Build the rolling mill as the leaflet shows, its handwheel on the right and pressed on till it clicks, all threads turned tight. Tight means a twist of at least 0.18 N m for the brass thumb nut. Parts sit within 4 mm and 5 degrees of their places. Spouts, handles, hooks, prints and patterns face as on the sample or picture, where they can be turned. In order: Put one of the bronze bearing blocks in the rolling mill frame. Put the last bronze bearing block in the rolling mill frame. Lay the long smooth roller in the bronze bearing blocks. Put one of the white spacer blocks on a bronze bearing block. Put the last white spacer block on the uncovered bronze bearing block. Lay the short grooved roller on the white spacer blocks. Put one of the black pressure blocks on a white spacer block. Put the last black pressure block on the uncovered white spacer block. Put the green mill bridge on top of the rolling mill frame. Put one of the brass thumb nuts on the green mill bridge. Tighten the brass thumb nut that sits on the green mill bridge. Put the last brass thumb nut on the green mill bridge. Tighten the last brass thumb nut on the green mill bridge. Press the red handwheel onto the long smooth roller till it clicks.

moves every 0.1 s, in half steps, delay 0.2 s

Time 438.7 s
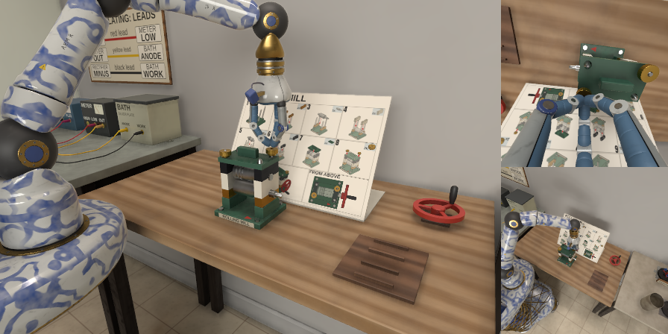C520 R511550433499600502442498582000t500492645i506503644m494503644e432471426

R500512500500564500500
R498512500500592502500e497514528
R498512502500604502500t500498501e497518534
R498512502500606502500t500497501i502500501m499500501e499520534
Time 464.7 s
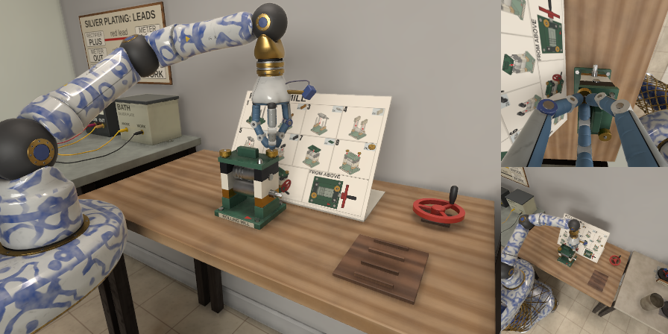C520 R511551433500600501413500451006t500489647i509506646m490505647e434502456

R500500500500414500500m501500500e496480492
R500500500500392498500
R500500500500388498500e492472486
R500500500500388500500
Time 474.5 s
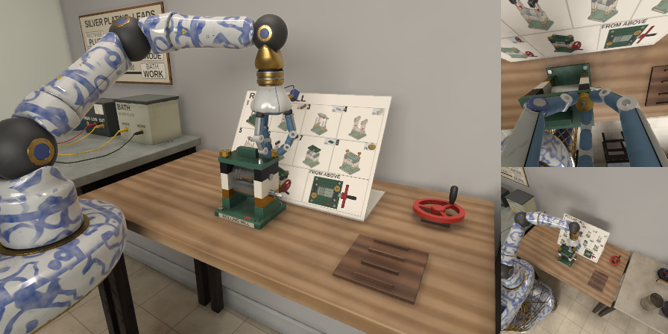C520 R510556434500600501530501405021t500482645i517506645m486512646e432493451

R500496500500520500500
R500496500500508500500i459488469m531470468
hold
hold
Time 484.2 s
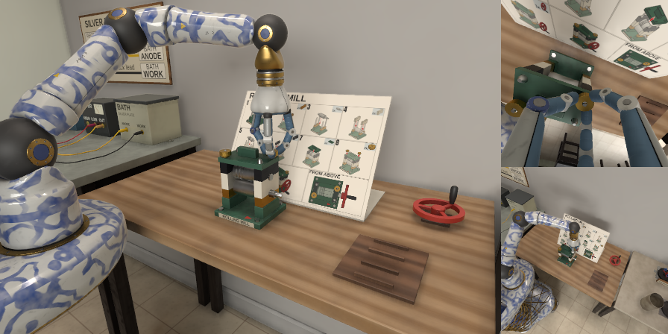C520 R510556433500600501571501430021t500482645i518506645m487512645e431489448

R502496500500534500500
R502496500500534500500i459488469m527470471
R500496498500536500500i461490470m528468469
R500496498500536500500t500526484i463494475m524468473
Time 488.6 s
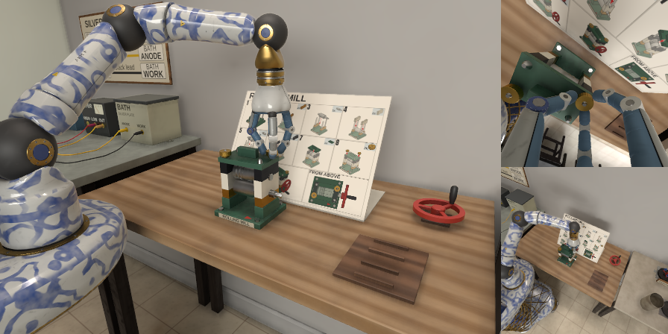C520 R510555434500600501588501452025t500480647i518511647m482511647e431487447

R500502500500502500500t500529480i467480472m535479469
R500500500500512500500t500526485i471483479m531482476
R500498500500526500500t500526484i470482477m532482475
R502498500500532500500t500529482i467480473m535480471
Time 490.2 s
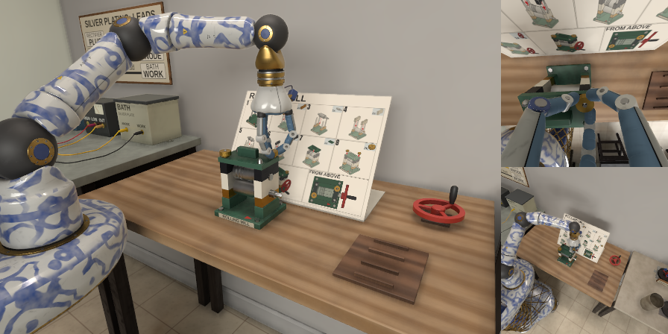C520 R511556434499600501536501407020t500483645i518501644m490517645e432493451

R500496496500532498500t501531479i460498473m526459465e500512508
R500496496500522498500t501531479i460500473m524458466
R494494496500510500500t501531479i462503476m524457466
R494494496t501531479i463505476m523455465
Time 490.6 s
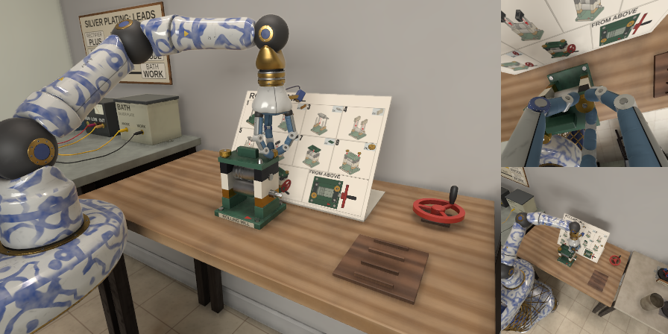C520 R511556434500600501514501401019t500483645i515499643m491518645e432495452

Rt501531479i463506477
Rt501524485i470504483m525462469
Rt500509496i489501496m512485492
Rt500499500i501500500m500500501
Rt500499500i500501500m499501500
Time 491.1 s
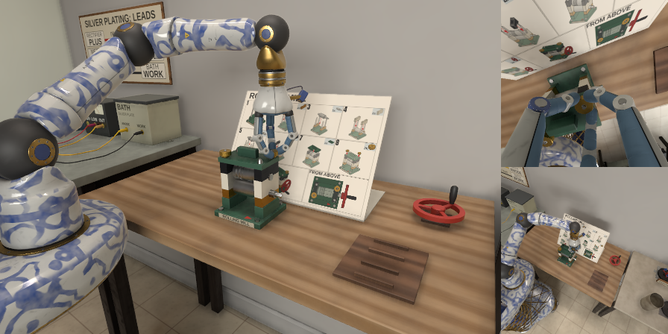C520 R511556434500600501509501400019t500483645i515498643m491519645e433495453

Rt500499499i500502499m497501500
Rt500500499i499503499
Rt500496499i504506500m493501500
Rt500493500i505511501m490497501
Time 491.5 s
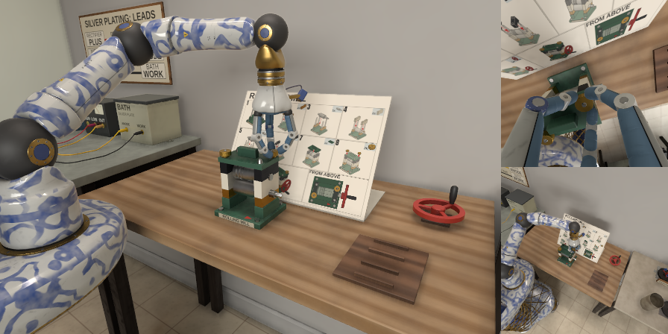C520 R511555434500600501509501400026t500479646i519498644m490520645e432495453

Rt500492501i506512502m490495501
Rt500497501i502510502m493495501
Rt500500501i500505502m496497501
Rm498498500
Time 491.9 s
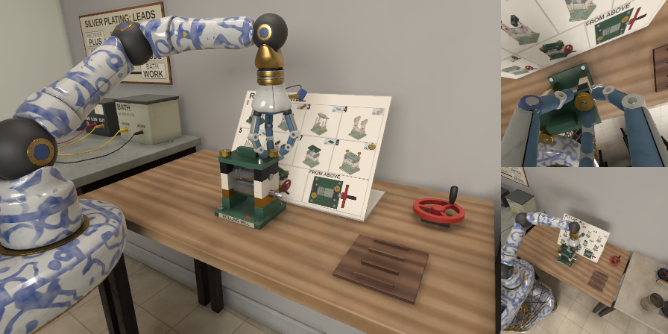C520 R511555433500600501509501400037t500472646i524510645m480516646e432495453

hold
hold
R500500500500478500500
R500500500500456500500
R500498500500446500500
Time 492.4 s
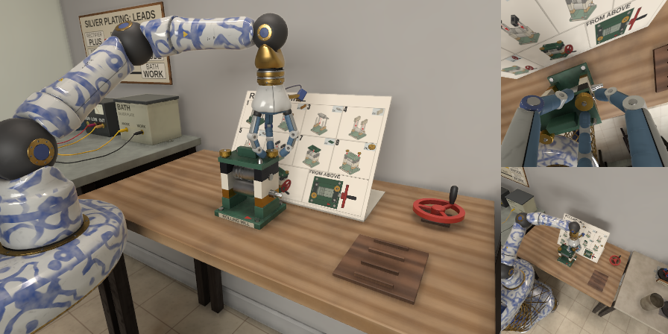C520 R511555433500600501509501400038t500473647i523513647m477514646e432495453

R500500500500448498500e498488494
R500500500500468498500
hold
hold
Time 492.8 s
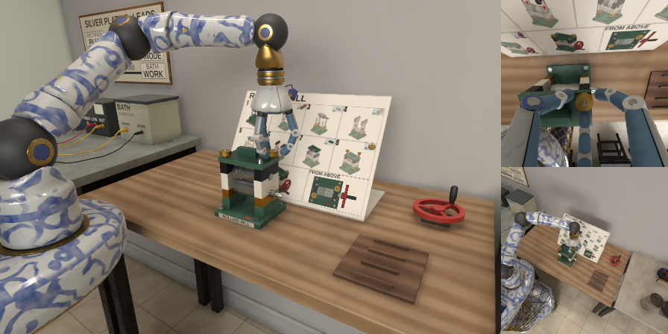C520 R511555433500600501543501410037t500473647i523513647m477514646e432492451

Rt500503500i497499500m501499500
Rt500508500i492496500m506496500
Rt500512500i489494500m509494500
Rt500511500i490495500m510494500
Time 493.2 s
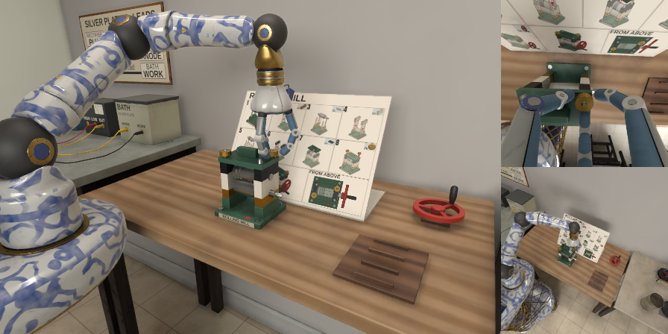C520 R511556434500600501547501412035t500475647i522512647m478513646e432492451

Rt500501499i498499499m500499500
Rt500513492i483490489m516491490
Rt500525485i469482476m530483478
Rt500533478i462477465m538478467
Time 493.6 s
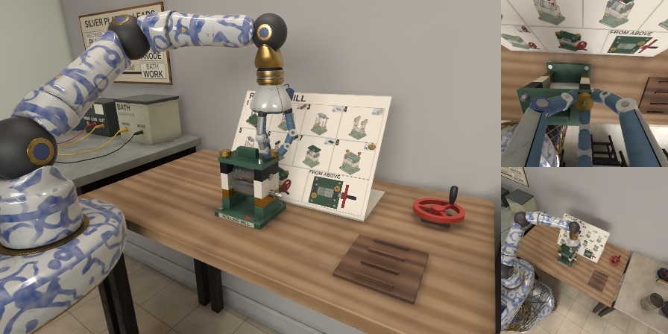C520 R511555434500600501547501412024t500480648i517510648m482510648e432492451

hold
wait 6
R500496498500510500500
R500496498500522502500
R500496498500526500500
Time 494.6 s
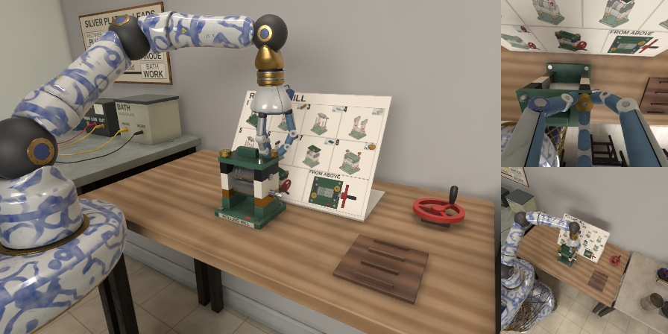C520 R511556434500600501547501412021t500482646i515510646m483509646e432492451

R500496498500526500500
R500496500500526500500
R500496500500526500500
R500496500500516500500i460482466m533476468
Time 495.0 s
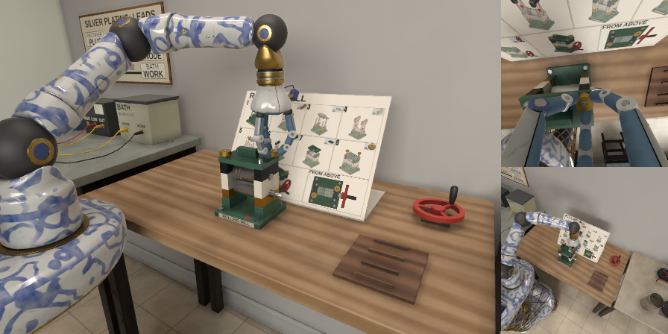C520 R510556434500600501532501405020t500482646i517507646m486511646e432493452

hold
R502496500500502500500i458484466m531474469
hold
Rt500525486i466487477m525478479
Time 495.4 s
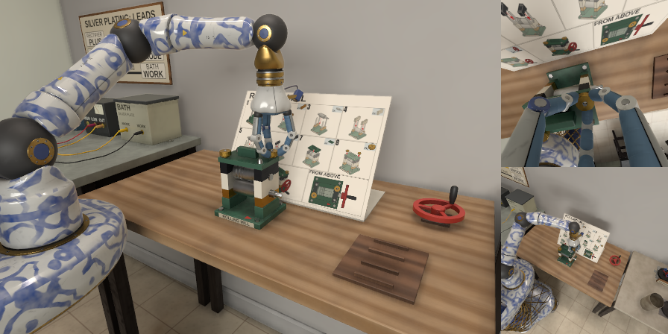C520 R510556434500600501520501402021t500482646i518505646m488513645e432494452

Rt500509496i487495494m509492494
Rt500499500i500500501m500501500
Rt500499500i501500500m499500500
R502498500t500499500i501501500m499500500
Rt500499499i501501499m499500499
Rt500495499i505504499m496502499
Rt500494500i504505500m493501500
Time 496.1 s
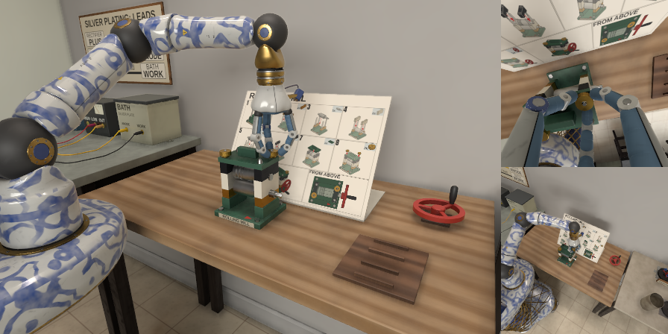C520 R510555434500600501520501402026t500479647i520506647m485514646e432493452

Ri502505500m493500501
Ri500504500m495499501
Rm498499501
hold
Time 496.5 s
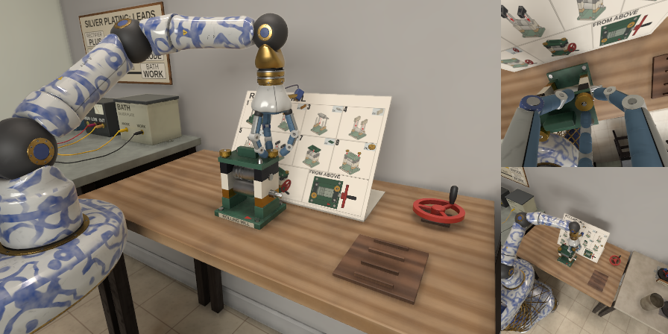C520 R511555434500600501519501402037t500473646i524511646m478515646e432494452

hold
R500488500t500494500i505504500m494502500
R500472500500498500500t500488500i510506500m489505500
R500450498500490500500t500484500i514508500m486508500e498486488
R500434498500482500500t500483500i516509500m484509500e500478482
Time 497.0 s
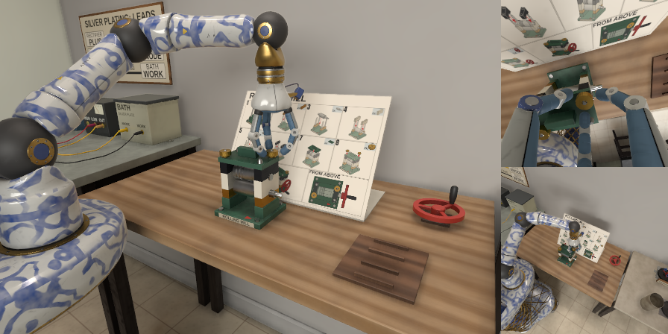C520 R511554434500600501520501402044t500470646i525515646m474515647e432493452

R500430500500478500500t500483500i516510500m484509500e500474478
R500438500500480500500t500483500i517510500m484509500e502476480
R500456500500486500500t500482500i516509500m484509500
R500472500500492500500t500483500i516509500m484509500
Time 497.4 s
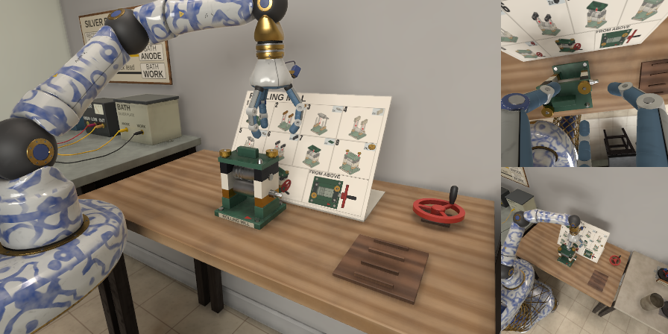C520 R510541433500600501532501405086t500448647i544525647m456525647e432489448

R500488500
hold
hold
hold
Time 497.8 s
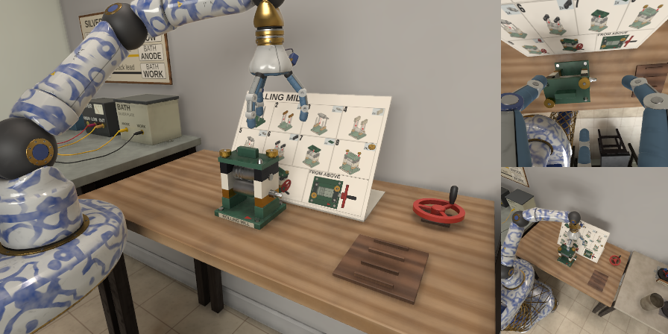C520 R510535433500600501537501407125t500429647i561535647m439535647e432486446

hold
R500498500 B500497500
B500491500
B500483500
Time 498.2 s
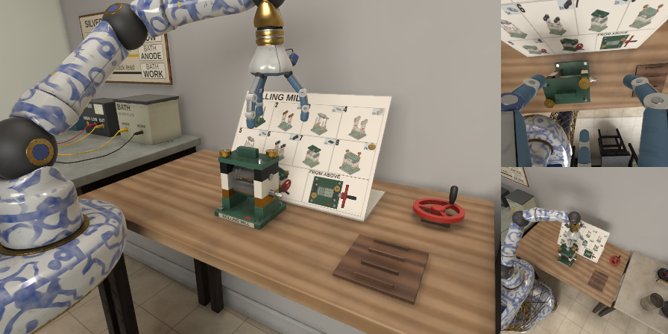C520 R510536433500600501537501407127t500429647i562536647m438536647e432486446

B500476500
B500471500
B499465500
B499459500
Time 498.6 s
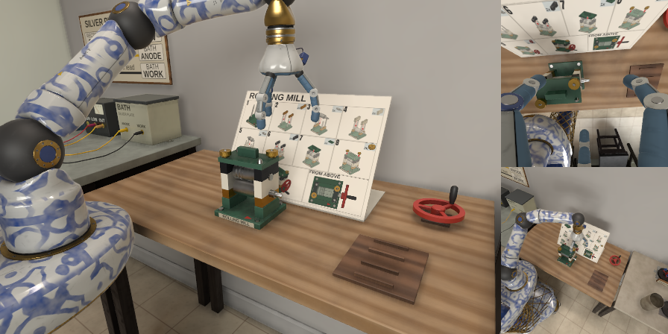C520 R517535429500600501537501407127t500429647i562536647m438536647e437486442

B500454500
B500450500
B500447500
B499445499
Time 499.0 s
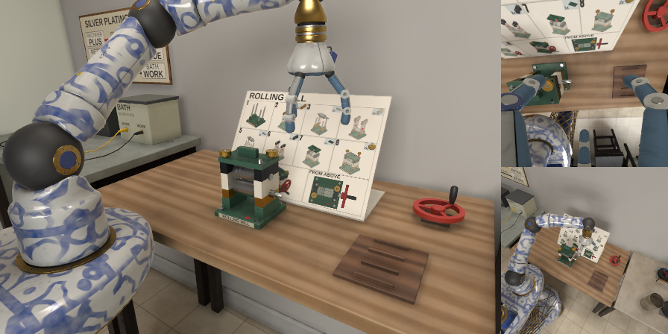C520 R532535419500600501537501407127t500429647i562536647m438536647e451486433

B499441499
B500440500
R500500500 B500439500
B500441500
